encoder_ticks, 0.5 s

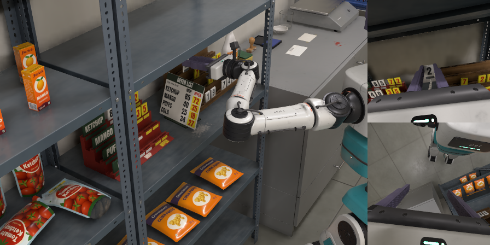R joints 161 29 -118 85 -32 109 -129, 334 -166 346, 0 0 -100, 0 100 0, 128. L joints 118 87 -112 125 12 -72 -98, 545 522 242, 83 55 -9, 55 -84 -2, 31. Torso joints 333. Base. Camera -1036 1142 1040, 79 -30 -53, -37 -93 -3
3881,2375,708,3017,1688,3285,577,128,3393,3041,779,3476,2183,1230,938,31,333,0,0,2048

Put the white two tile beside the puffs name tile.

3882,2375,708,3018,1688,3285,577,128,3455,3305,793,3465,2230,1444,716,20,333,0,0,2048
